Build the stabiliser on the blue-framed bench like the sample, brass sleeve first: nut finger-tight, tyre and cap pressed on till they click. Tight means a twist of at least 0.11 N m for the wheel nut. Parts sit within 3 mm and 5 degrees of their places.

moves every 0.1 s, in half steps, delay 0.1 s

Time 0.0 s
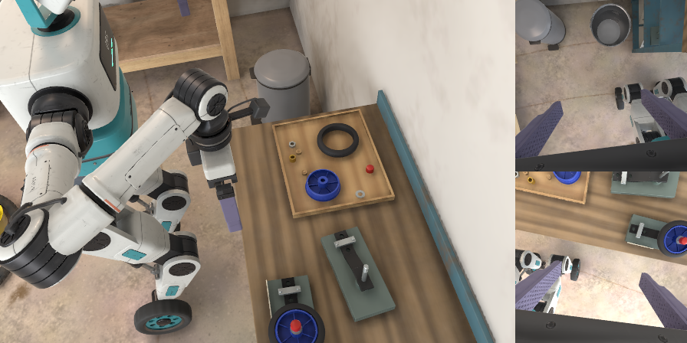C554 R470688370500600500521500402128e416637320 L431692541500600500521500402128e364621575

hold
B501500505
B504500517
B507500533
R503500503 L500502502 B510500548
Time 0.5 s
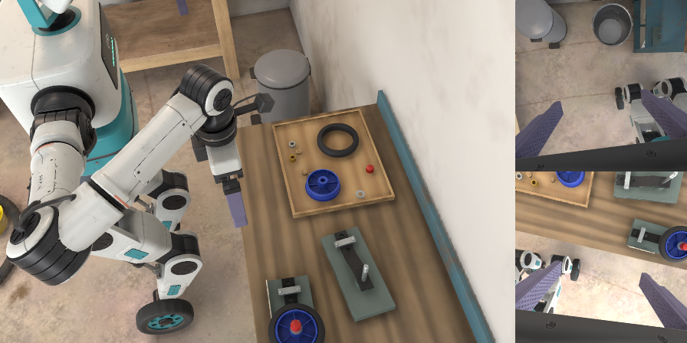C554 R473688373500600500524500403128e420637321 L428692543500600500524500403128e362621575

L498500502 B512501559
B514501566
B514501568
B514501566
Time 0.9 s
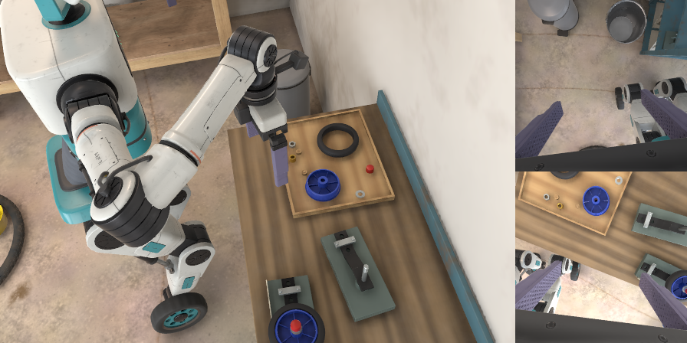C554 R491688396500600500541500409128e445637333 L415692554500600500541500409128e345622574

R500500500 B512501559
B510500548
B507500533
L500500498 B503500517
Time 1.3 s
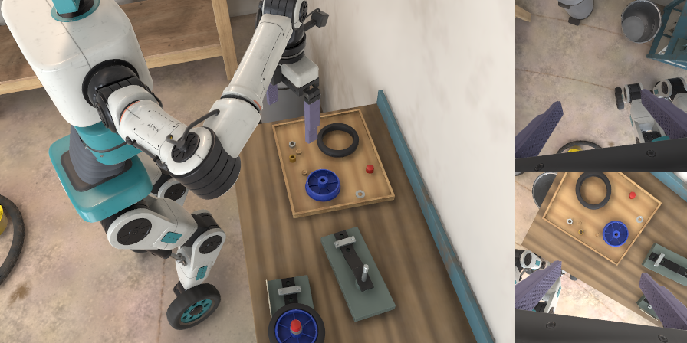C554 R502688418500600499556500417128e469637350 L401692562500600500556500417128e328622569

R499500496
L500500498
hold
hold
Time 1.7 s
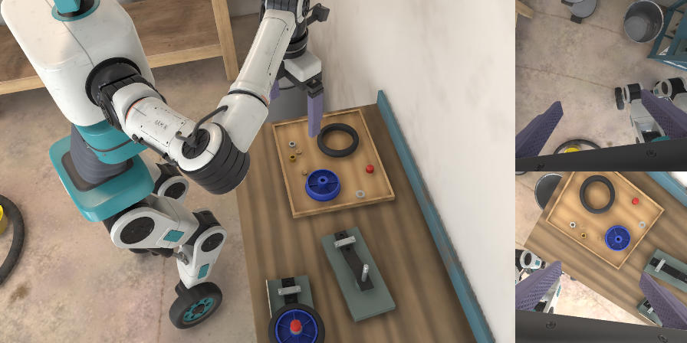C554 R503688420500600500557500418128e473637353 L400692562500600500557500418128e325621568

hold
hold
hold
R499518508500502500460
R498540516500506500460
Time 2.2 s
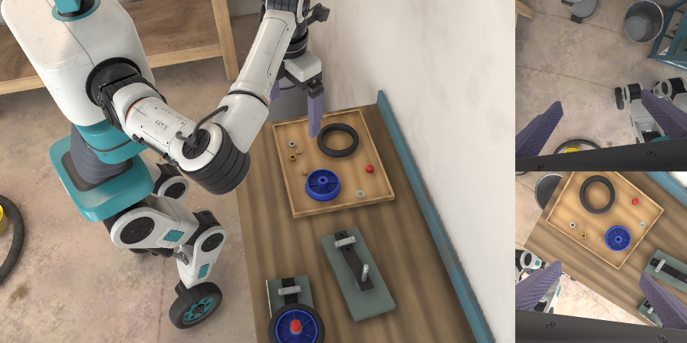C554 R503689420500600500557500418128e473637353 L400692562500600500557500418128e325621568

R497566524500510500460
R495584532500512500460
R497594538500512500460
R496598540502516500460
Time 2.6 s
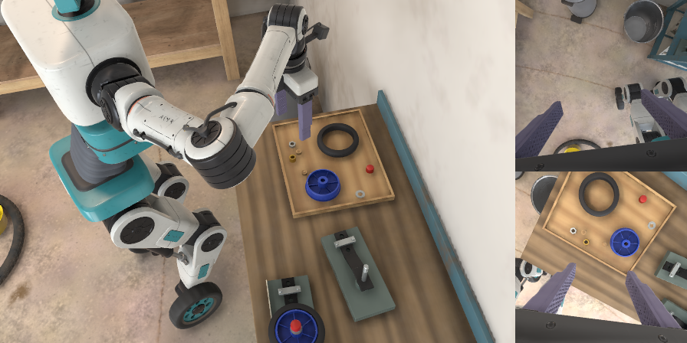C554 R502704426500600499551499414072e475637355 L400692562500600500557500418128e325621568

R495600538502518500471
R495600536502518498500
R497598534502512498500
R498590530
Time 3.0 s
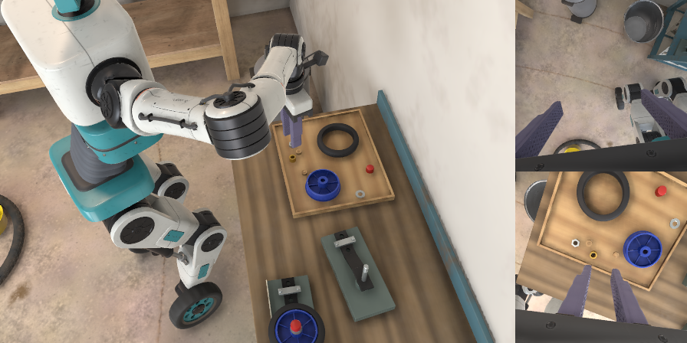C554 R501726434500600499540499408032e482633365 L400692562500600500557500418128e325621568

R499568520
R498546512
R499522506
hold
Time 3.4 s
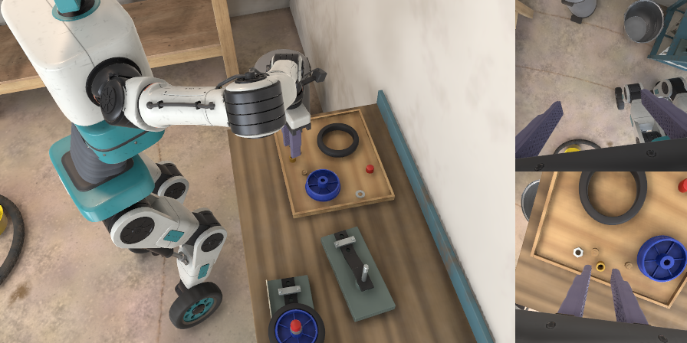C554 R500740438500600500539500408032e488633374 L400692562500600500557500418128e325621568

R502500500
hold
R500502500e501508496
R500512500500504500500
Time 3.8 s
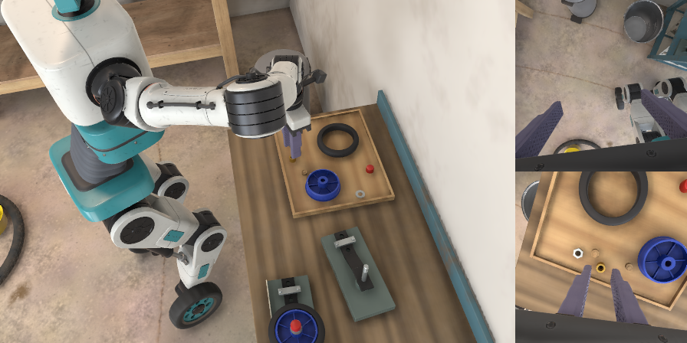C554 R501740438500600500539500408032e488634375 L400692562500600500557500418128e325621568

R498526500500506500500
R500534500500506500500
R500534500500506500500
R500530500500504500500
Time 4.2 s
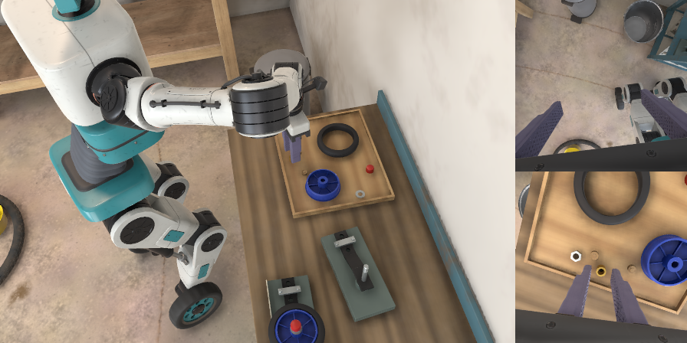C554 R501746438500600500535500406032e490636376 L400692562500600500557500418128e325621568

R500524500
hold
R500502500
hold
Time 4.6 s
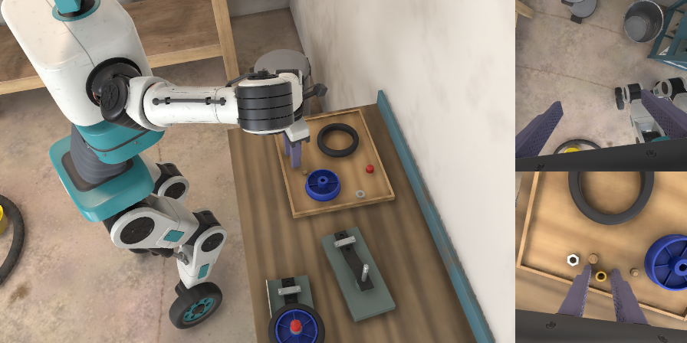C554 R501750438500600500534500406032e492637379 L400692562500600500557500418128e325621568

R500500500500500500479
hold
hold
hold
hold
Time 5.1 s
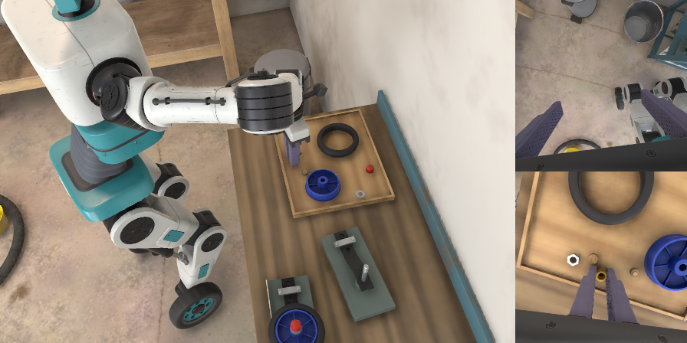C554 R501750438500600500534500406016e492637378 L400692562500600500557500418128e325621568

hold
R500500500500500500493
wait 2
R500480500500500500504
R500454498
R503428490
R507412479
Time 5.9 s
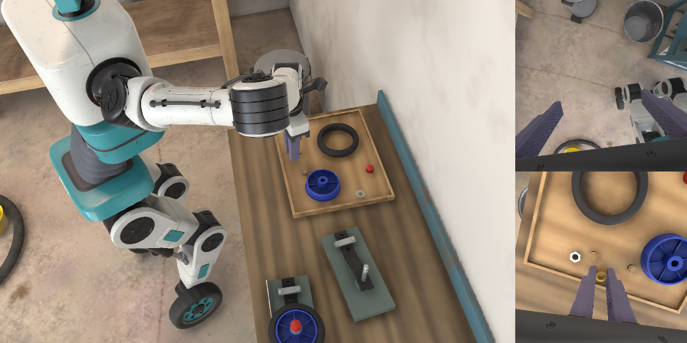C554 R501743437500600500534500406016e490635376 L400693562500600500557500418128e325621568

R516410460
R523418439498502500500e453530420
R527434425498512500500e453556420
R530454417498524502500e458584429
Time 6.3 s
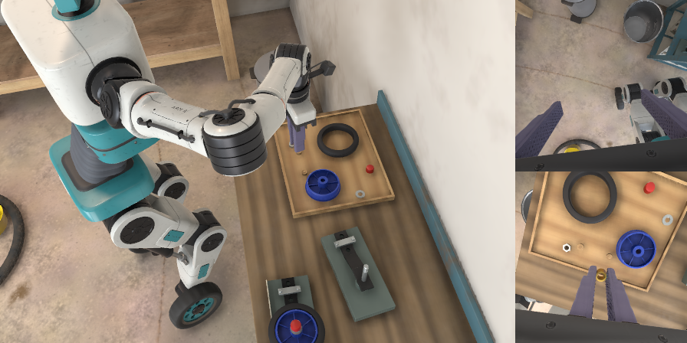C554 R505724428501600501532501405016e480637361 L400692562500600500557500418128e325621568

R533470414498528502500e466626444
R533480414496528501500e473656466
R534488406496528499500e473638488
R535494396496526499500e469584491
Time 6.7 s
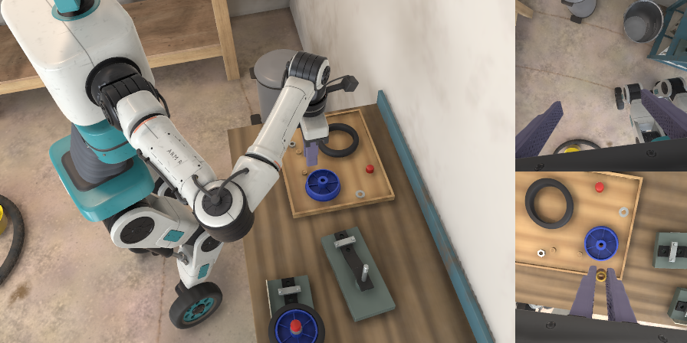C554 R512717410500600502513502401016e472666348 L400692562500600500557500418128e325621568

R536496390496526501500e466538485
R538496390496526501500e468508481
R540496391496524499500e474494482
R540496393496524499500e478486483
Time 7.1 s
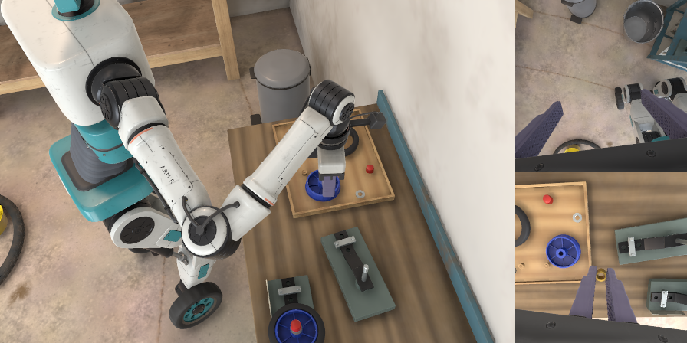C554 R520716387500600502494502400016e465678345 L400692562500600500557500418128e325621568

R540494393496524499500e486484488
R542494393496524499500e493484493
R539494397496524499500
R537496400496524499500
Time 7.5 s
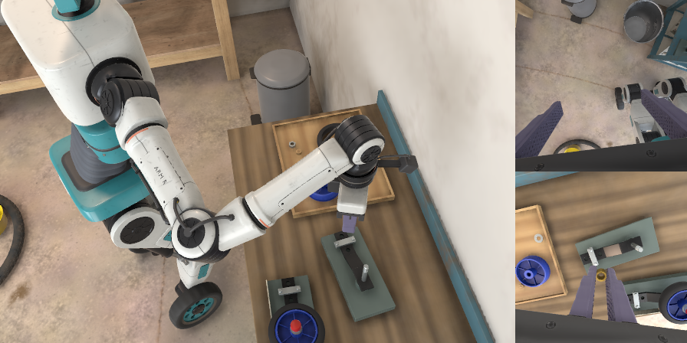C554 R528715365499600501477501403016e462675343 L400692562500600500557500418128e325621568

R532496418496518497500
R523496441498512498500
R513498468498508500500
R506500487
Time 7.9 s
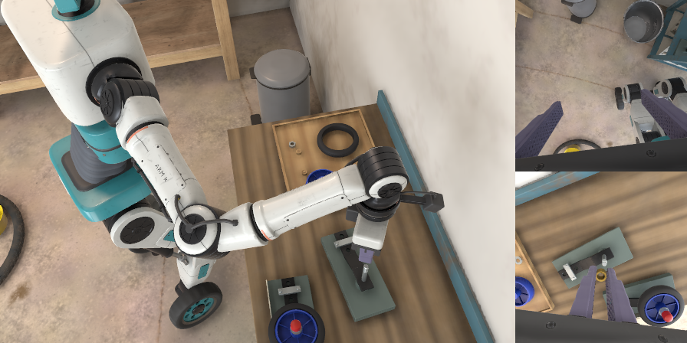C554 R534714349500600501465501406016e463673343 L400692562500600500557500418128e325621568

R501500496
hold
hold
R500512500
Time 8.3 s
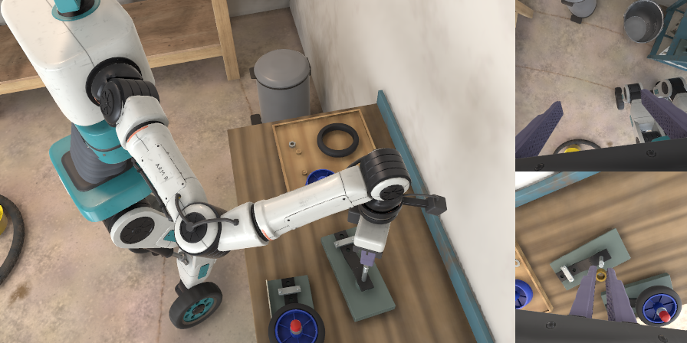C554 R534714349500600500465500406016e464672343 L400692562500600500557500418128e325621568

R500530500
R500540500
R498540500
R500534500
